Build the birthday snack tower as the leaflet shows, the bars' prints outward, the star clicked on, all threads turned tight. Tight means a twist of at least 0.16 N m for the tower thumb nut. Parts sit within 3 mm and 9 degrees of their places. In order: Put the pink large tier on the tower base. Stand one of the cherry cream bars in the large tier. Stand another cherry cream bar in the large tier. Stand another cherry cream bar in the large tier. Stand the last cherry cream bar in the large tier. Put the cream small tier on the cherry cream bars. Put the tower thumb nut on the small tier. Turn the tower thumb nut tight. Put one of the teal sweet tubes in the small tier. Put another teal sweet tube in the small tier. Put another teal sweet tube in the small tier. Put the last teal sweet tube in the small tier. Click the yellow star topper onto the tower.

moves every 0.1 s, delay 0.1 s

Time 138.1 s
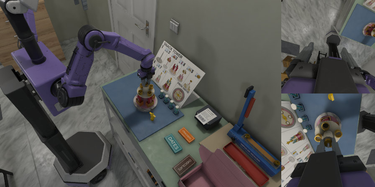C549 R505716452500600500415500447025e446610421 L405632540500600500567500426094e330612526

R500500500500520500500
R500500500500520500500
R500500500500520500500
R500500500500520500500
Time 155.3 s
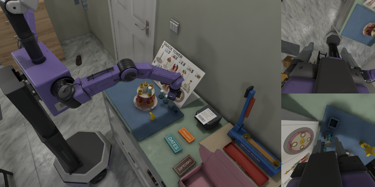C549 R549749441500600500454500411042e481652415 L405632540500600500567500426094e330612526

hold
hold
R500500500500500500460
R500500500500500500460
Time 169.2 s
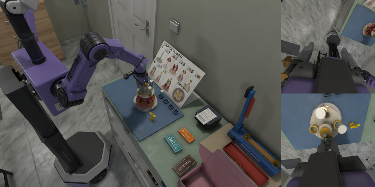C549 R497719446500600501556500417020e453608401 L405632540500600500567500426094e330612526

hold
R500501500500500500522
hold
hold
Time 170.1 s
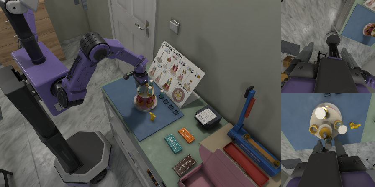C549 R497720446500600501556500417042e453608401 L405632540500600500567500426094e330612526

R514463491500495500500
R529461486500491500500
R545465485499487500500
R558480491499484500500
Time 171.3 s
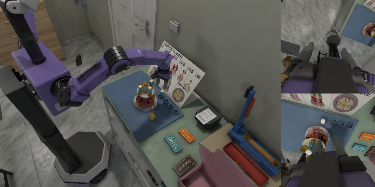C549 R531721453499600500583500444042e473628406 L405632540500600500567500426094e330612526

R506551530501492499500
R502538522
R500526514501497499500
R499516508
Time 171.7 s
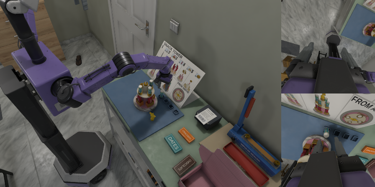C549 R535737462499600499588500453042e478642415 L405632540500600500567500426094e330612526

R499510504
R500506501
R500504501
R500503500
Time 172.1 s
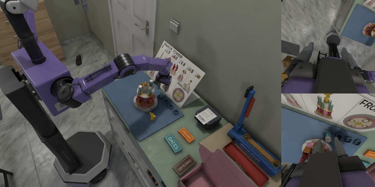C549 R534741464500600500589500454042e478645417 L405632540500600500567500426094e330612526

R500502500
hold
hold
R500501500
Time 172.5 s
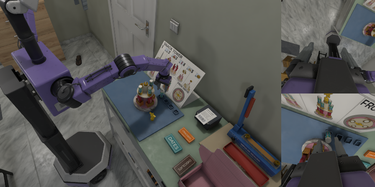C549 R534742464500600500589500454042e479645417 L405632540500600500567500426094e330612526

R500505500
R500510500
R500516500
R500520500
R500520500
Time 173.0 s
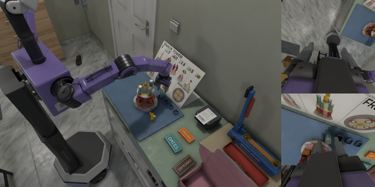C549 R534745464500600500589500454042e479647417 L405632540500600500567500426094e330612526

R500517500
R500511500
hold
hold
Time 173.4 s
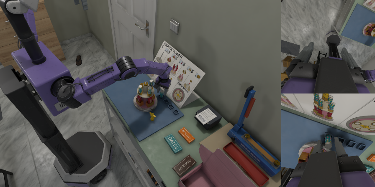C549 R534750464500600500589500454042e480651419 L405632540500600500567500426094e330612526

hold
R500499500500500500460
R500500500500500500460
R500500500500500500460
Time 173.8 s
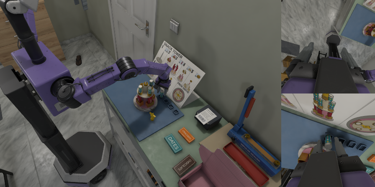C549 R534751464500600500589500454028e480651419 L405632540500600500567500426094e330612526

R500500500500500500479
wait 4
R500492500
R498482501500499500500
R493468510500496500500e495480496
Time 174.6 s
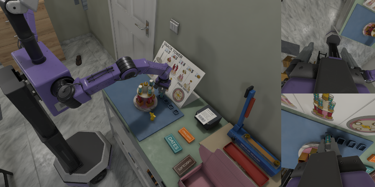C549 R534750464500600500589500454020e480651419 L405632540500600500567500426094e330612526

R485456519499492500500e491474500
R475448526499488500500
R467444528499485500500
R459443524500483500500
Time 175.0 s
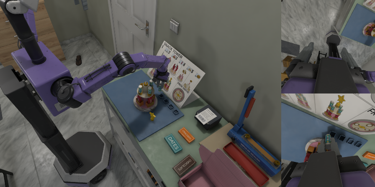C549 R530737470501600500592499462020e477643418 L405632540500600500567500426094e330612526

R454443517500482501500
R449446505500481501500
R447450492499480501500
R448459477499479501500
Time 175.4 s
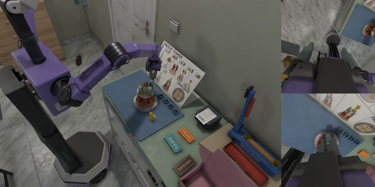C549 R516720475501600500598499480020e470629416 L405632540500600500567500426094e330612526

R452470465499478501500e482463452
R463483462500481501500e488474454
R474494466500485501500e493484462
R486502477
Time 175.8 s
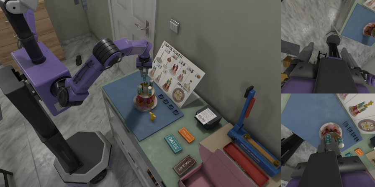C549 R502710465501600500600499502020e464616403 L405632540500600500567500426094e330612526

R493505488
R497505495
R499504499
R500504499
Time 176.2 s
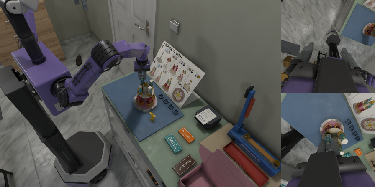C549 R499711461500600500600500507020e463614398 L405632540500600500567500426094e330612526

hold
R500502499
R500501500
hold
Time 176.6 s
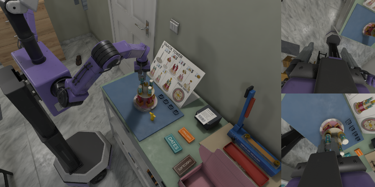C549 R499712461500600500600500507020e463615398 L405632540500600500567500426094e330612526

hold
hold
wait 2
R500502500
R500505500
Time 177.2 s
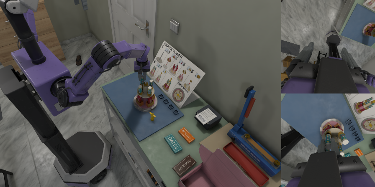C549 R499712461500600500600500507020e463615398 L405632540500600500567500426094e330612526

R500507500
R500508500
R500508500
R500508500
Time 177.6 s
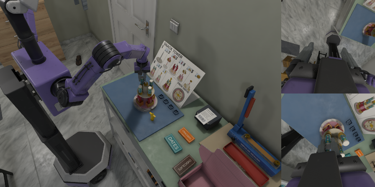C549 R499714461500600500600500507020e464615398 L405632540500600500567500426094e330612526

R499508500
R499507500
R500507500
R500507500
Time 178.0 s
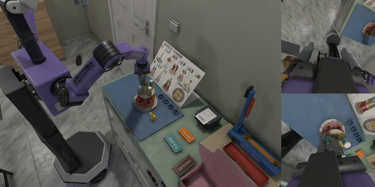C549 R499717461500600500600500507020e465616399 L405632540500600500567500426094e330612526

R500508500
R500507500
R500505499
R500503500
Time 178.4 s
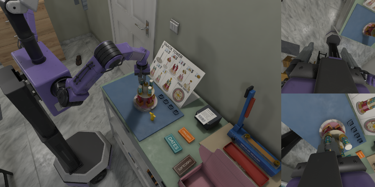C549 R499719461500600500600500507020e465617400 L405632540500600500567500426094e330612526

R500501500
hold
hold
R500500500500500500522
hold
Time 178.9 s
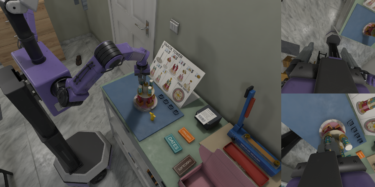C549 R499720461500600500600500507020e466617400 L405632540500600500567500426094e330612526

hold
R500500500
hold
R500495500
R500487500
R501471496500499500500
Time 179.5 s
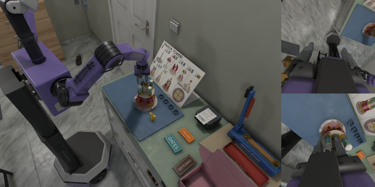C549 R499720461500600500600500507042e465617400 L405632540500600500567500426094e330612526

R504455489500497500500
R508449476500494500500
R514451461500490500500e492492452
R519468448500486500500
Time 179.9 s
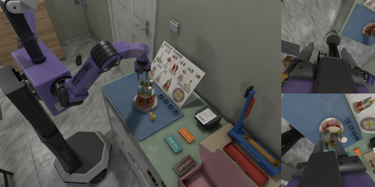C549 R500708458500600500600500510042e462613394 L405632540500600500567500426094e330612526

R523490439500482501497
R524514437499480501500
R523533439499478500500
R520547445499477500500
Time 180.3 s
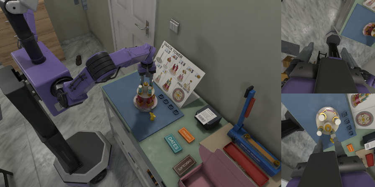C549 R507702441500600501597500526039e462615377 L405632540500600500567500426094e330612526

R517555451499477500500e518534463
R514562457499476500500e520538470
R512567463499476500500e521540476
R510565470499477499500e519538483
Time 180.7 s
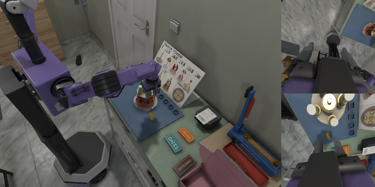C549 R513717425500600501587500549039e468624365 L405632540500600500567500426094e330612526

R508559477499480499500
R506545484500485499500
R503531490500490499500
R501519495
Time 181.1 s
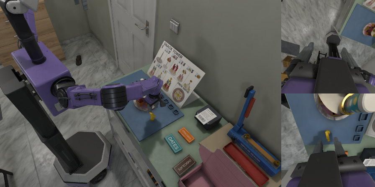C549 R516736417500600500574501567039e473635361 L405632540500600500567500426094e330612526

R500511498
R500507499
R500505500
hold
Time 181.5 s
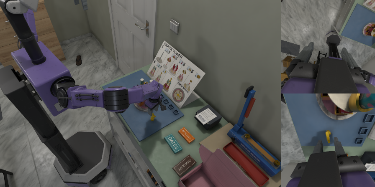C549 R516741416500600500571500570039e475638361 L405632540500600500567500426094e330612526

hold
hold
R500501500
R500507500
R500515500
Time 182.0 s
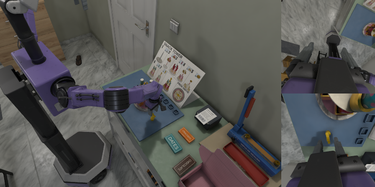C549 R516742416500600500571500570039e475638361 L405632540500600500567500426094e330612526

R500523500
R500527500
R500526500e508514505
R500522500e507513504
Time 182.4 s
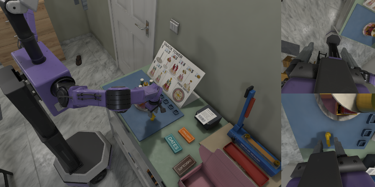C549 R516747416500600500571500570039e477640363 L405632540500600500567500426094e330612526

R500515499e505509503
hold
hold
hold
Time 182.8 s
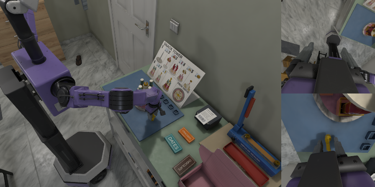C549 R516753416500600500571500570039e479644364 L405632540500600500567500426094e330612526

hold
R500500500500500500460
hold
hold
hold
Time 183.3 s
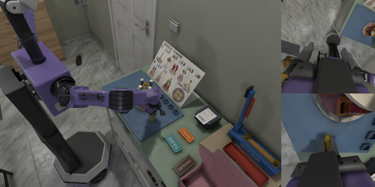C549 R516753416500600500571500570013e479644364 L405632540500600500567500426094e330612526

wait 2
R499491500
R501481501
R506464507500501500500
R513450515500502500500e493483502
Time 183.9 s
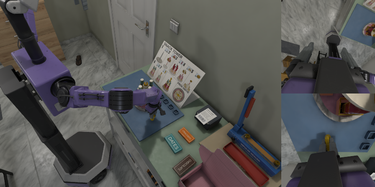C549 R516751416500600500571500570013e478643364 L405632540500600500567500426094e330612526

R518440523500503501500e494480509
R519435529500504501500e495478515
R516433534500504501500e495476521
R511433537500504500500e494475524
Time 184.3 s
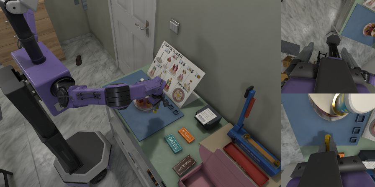C549 R520737420500600500573500569013e476637365 L405632540500600500567500426094e330612526

R505433540500504500500
R499434542500504500500
R490436544500505500500
R481441545500505500500
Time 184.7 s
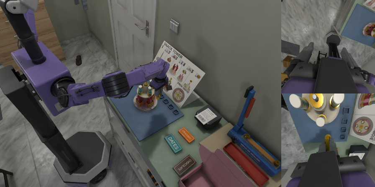C549 R524716432500600500576500565013e474628373 L405632540500600500567500426094e330612526

R468452544500506500500
R458465540500507500500
R455482530500506501500e484482511
R460496519500505501500
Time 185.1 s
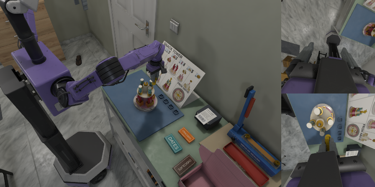C549 R516698447501600500580500560013e468619381 L405632540500600500567500426094e330612526

R473504510
R486507504
R495506501
R499505500
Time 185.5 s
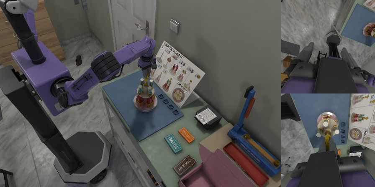C549 R506697452500600500582500557013e465617383 L405632540500600500567500426094e330612526

R500504500
R500503500
hold
hold
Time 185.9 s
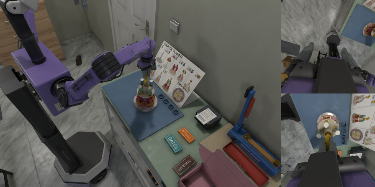C549 R505698452500600500582500557013e466617383 L405632540500600500567500426094e330612526

hold
R500501500
R500503499500500499500
R500505499
R500506499
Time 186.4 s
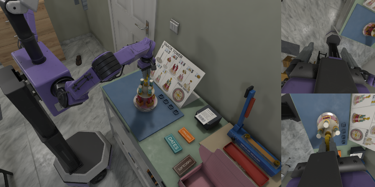C549 R505699452500600500582500557013e466617383 L405632540500600500567500426094e330612526

R500507499
R500508500
R500508500
R500507500
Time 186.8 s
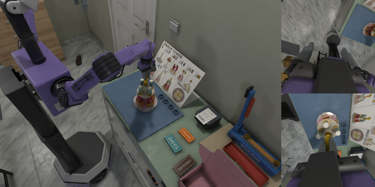C549 R505701452500600500582500557013e466617383 L405632540500600500567500426094e330612526

R500507500
R500505500
hold
hold
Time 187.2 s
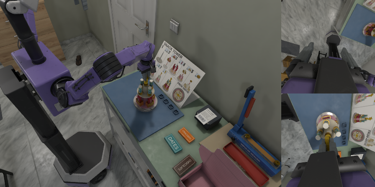C549 R506703452501600500582500557013e467618384 L405632540500600500567500426094e330612526

R500502500500500500500
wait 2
R500504500
R500507500
R500509500
R500511500
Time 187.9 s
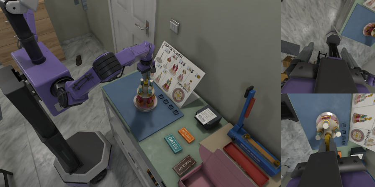C549 R505703452501600500582499557013e467618384 L405632540500600500567500426094e330612526

hold
hold
R500507500
R500504500
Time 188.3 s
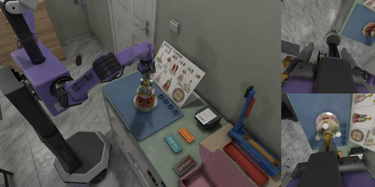C549 R505703452501600500582499557013e467618384 L404632539500600500567500426094e330612526

R500501500
R500498500
hold
hold
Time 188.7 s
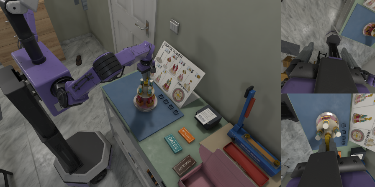C549 R506703452501600500582499557013e467618384 L405632540500600500567500426094e330612526

hold
hold
R500500500
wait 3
R500500500500500500527
hold
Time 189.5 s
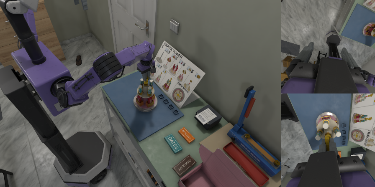C549 R506703452501600500582499557014e467618384 L405632540500600500567500426094e330612526

hold
hold
R499497500
R499489500
R499476500
